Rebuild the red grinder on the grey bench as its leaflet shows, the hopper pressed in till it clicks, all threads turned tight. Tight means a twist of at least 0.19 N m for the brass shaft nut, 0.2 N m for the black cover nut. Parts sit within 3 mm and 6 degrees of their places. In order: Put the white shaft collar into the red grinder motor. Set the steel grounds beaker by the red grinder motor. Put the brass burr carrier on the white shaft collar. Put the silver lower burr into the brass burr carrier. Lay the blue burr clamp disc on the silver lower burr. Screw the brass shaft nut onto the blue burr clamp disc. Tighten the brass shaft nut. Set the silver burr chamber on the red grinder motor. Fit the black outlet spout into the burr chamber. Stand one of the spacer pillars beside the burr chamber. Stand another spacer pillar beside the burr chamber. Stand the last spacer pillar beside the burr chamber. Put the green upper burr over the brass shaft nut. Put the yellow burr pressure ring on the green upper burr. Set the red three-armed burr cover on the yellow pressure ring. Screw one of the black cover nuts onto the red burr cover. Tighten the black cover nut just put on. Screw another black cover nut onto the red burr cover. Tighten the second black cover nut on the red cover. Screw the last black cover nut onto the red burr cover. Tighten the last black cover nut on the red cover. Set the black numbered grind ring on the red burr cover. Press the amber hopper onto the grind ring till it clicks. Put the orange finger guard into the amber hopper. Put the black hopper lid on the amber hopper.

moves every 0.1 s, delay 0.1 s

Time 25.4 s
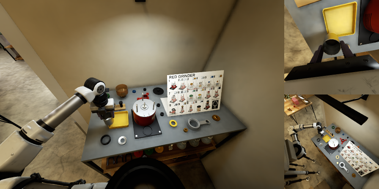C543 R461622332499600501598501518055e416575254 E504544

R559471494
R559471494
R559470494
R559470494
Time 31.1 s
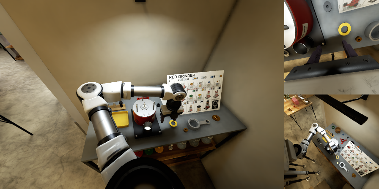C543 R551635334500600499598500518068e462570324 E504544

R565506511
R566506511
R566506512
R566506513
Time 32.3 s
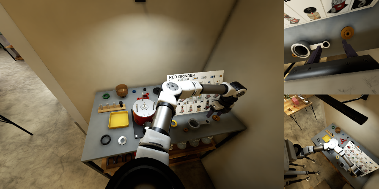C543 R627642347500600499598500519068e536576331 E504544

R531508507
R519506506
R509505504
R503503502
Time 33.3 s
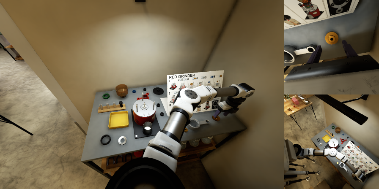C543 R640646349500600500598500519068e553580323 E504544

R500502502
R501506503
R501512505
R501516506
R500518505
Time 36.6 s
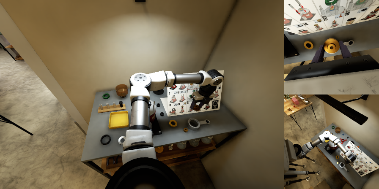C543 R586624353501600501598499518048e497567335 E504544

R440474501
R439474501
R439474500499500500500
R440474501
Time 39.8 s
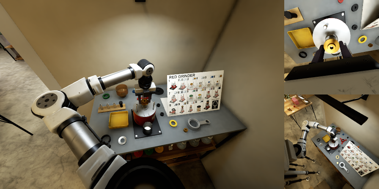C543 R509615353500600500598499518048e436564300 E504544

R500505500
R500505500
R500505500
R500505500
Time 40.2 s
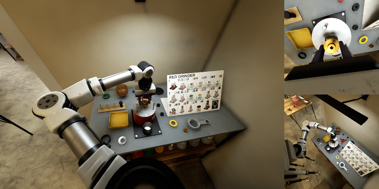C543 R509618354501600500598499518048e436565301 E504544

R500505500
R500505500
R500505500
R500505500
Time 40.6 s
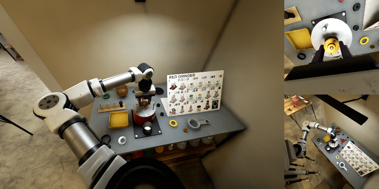C543 R509620354501600500598499518048e436566301 E504544

R500505500
R500505500
R500505500
R500505500
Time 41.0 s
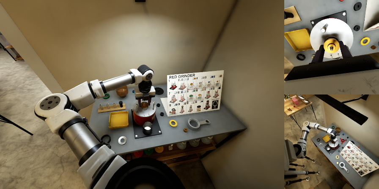C543 R509622354501600500598499518048e436567301 E504544

R500505499
R500503499
R500501500
hold
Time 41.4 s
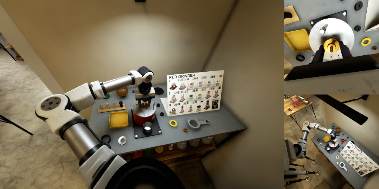C543 R509624354501600500598499518048e435568301 E504544

hold
R500500500500500500519
hold
hold
hold
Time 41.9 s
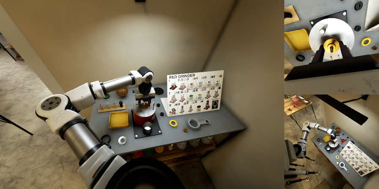C543 R509624354501600500598499518048e435568301 E504544

hold
hold
R500499500
R500494500
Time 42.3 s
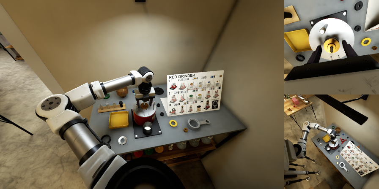C543 R509624354501600500598499518067e435568301 E504544

R500487500
R500475499
R499465498
R495459494
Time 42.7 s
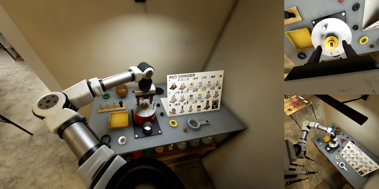C543 R509614353501600500598499518067e436563300 E504544

R491461489
R484477480
R478497471
R474517464
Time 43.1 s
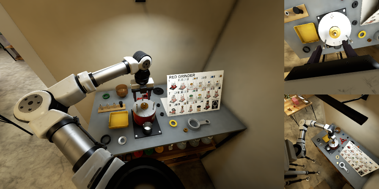C543 R502604345500600501598499518067e431559291 E504544

R472529461
R470535460
R470536460
R470536460
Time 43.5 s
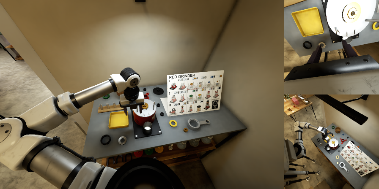C543 R490618329500600501598500518067e420568271 E504544

R471535461
R474536465
R479537470
R485537478
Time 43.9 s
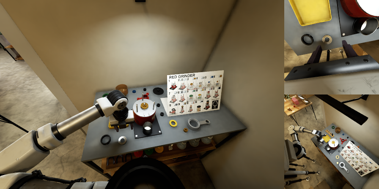C543 R479634314500600501598500519067e416578249 E504544

R490535486
R494528493
R497519497
R499510499
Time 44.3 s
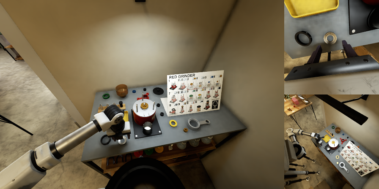C543 R476646310500600500598500519067e416583242 E504544

R500505500
hold
R500501500
hold
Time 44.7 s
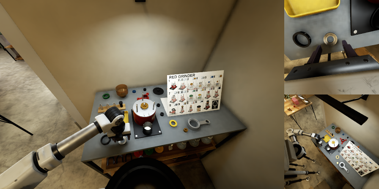C543 R476647310500600500598500519067e416584242 E504544

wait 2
R499503502e501505502
R499508504
R498515504
R498520504
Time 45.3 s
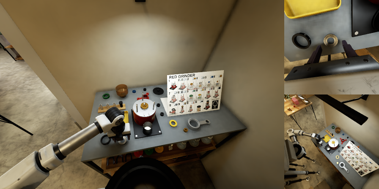C543 R475650311500600500598500519067e416586243 E504544

R499518503
R499512501
R499505500
R500501500
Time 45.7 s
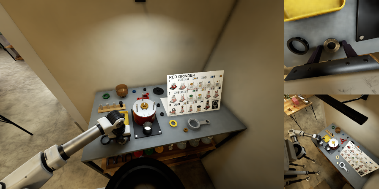C543 R475656312500600500598500519067e417589243 E504544

hold
hold
R500500500500500500471
hold
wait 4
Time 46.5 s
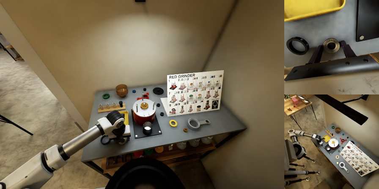C543 R475656312500600500598500519050e417589243 E504544

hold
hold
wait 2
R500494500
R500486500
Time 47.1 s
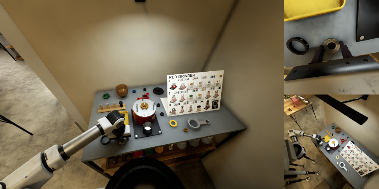C543 R475656312500600500598500519050e417589243 E504544

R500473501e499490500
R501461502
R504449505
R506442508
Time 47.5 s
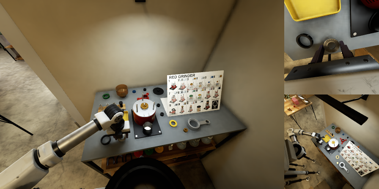C543 R475643312500600500598500519051e416584244 E504544

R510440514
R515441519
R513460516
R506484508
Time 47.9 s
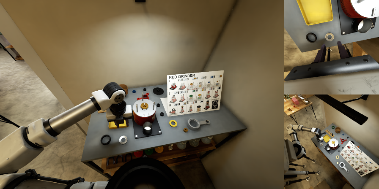C543 R481617319500600500598500518038e417568255 E504544

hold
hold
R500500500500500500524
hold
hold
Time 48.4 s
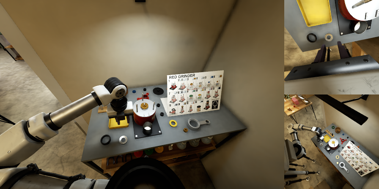C543 R481616319500600500598500518038e417568256 E504544

hold
hold
hold
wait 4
R498503496500500500505
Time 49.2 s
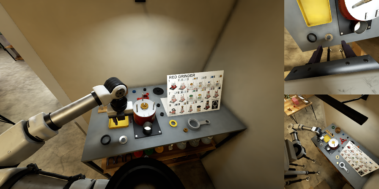C543 R481616319500600500598500518062e417568256 E504544

R496509491
R493520486
R492530484
R493537486
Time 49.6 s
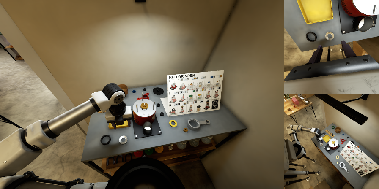C543 R478624314500600500598500519067e416573249 E504544

R495540490
R497541493
R498538496
R500528498
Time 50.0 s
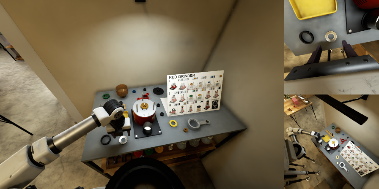C543 R477641311500600500598500519067e416582244 E504544

R500518499
R500510500
R500506500
hold
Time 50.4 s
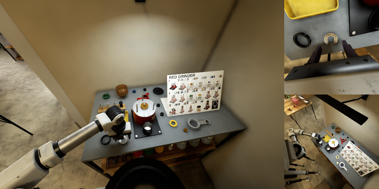C543 R477647311500600500598500519067e416584244 E504544

hold
hold
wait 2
R499504502
R499509503
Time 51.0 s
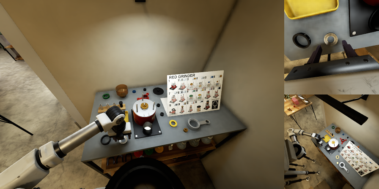C543 R477647311500600500598500519067e416584244 E504544

R499515504e500511501
R499519505
R499518503
R500513501
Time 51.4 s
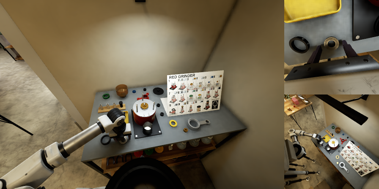C543 R476655313500600500598500519067e417588245 E504544

R500506500
hold
hold
R500500500500500500471
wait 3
